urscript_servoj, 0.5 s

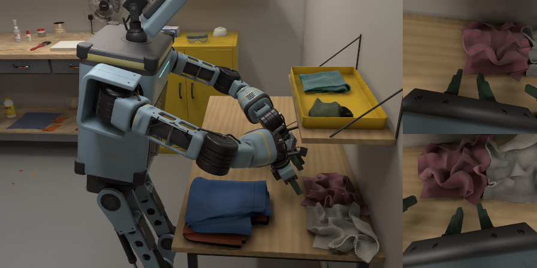R joints 83 23 -99 83 48 -57 64, 571 -89 865, 48 10 -87, 20 -98 0, 32. L joints 75 21 -87 78 38 -57 59, 599 74 865, 56 -13 -82, -21 -98 1, 34. Torso joints 504. Base. Camera 404 -1375 1717, -11 89 -45, 99 11 -4
servoj([1.4530, 0.4077, -1.7335, 1.4566, 0.8322, -0.9893, 1.1175]) # right
rq_move(181) # right
servoj([1.3040, 0.3641, -1.5239, 1.3660, 0.6568, -0.9911, 1.0213]) # left
rq_move(177) # left
set_torso([0.504])
set_base([0.000, 0.000, 0.0000])

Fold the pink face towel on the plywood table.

servoj([1.4034, 0.3318, -1.7157, 1.2831, 0.8199, -0.9739, 1.1555]) # right
rq_move(188) # right
servoj([1.2739, 0.3030, -1.5251, 1.2302, 0.6503, -0.9188, 0.9845]) # left
